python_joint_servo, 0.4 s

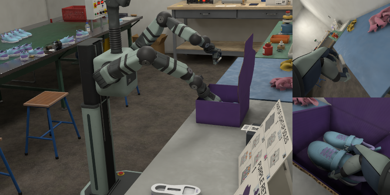R joints 122 16 36 89 15 -9 5, 596 -45 49, -16 49 -86, 98 -2 -19, 69, tips 13 -1 105, 18 80 106, 4 82 106, -11 82 103. L joints 143 0 16 88 68 -22 40, 558 323 189, 11 20 -97, -26 -94 -22, 18, tips 14 -18 91, 14 -59 92, 5 -38 53, -9 -36 46. Torso joints 634. Base. Camera 959 -2017 843, -33 88 -34, 94 33 -6
right.servo_j([2.137, 0.286, 0.630, 1.547, 0.264, -0.163, 0.088])
right.gripper.move(0.069)
right.move_thumb(0.013, -0.001, 0.105)
right.move_index(0.018, 0.080, 0.106)
right.move_middle(0.004, 0.082, 0.106)
right.move_ring(-0.011, 0.082, 0.103)
left.servo_j([2.496, 0.001, 0.279, 1.536, 1.182, -0.388, 0.694])
left.gripper.move(0.018)
left.move_thumb(0.014, -0.018, 0.091)
left.move_index(0.014, -0.059, 0.092)
left.move_middle(0.005, -0.038, 0.053)
left.move_ring(-0.009, -0.036, 0.046)
torso.move(0.634)
base.move(0.000, 0.000, 0.000)

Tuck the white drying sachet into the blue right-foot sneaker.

right.servo_j([2.136, 0.285, 0.630, 1.549, 0.265, -0.162, 0.089])
right.gripper.move(0.081)
right.move_thumb(0.013, -0.010, 0.103)
right.move_index(0.018, 0.088, 0.104)
right.move_middle(0.004, 0.090, 0.105)
right.move_ring(-0.011, 0.090, 0.102)
left.servo_j([2.497, 0.001, 0.279, 1.537, 1.182, -0.388, 0.695])
left.gripper.move(0.003)
left.move_thumb(0.013, -0.021, 0.090)
left.move_index(0.014, -0.054, 0.090)
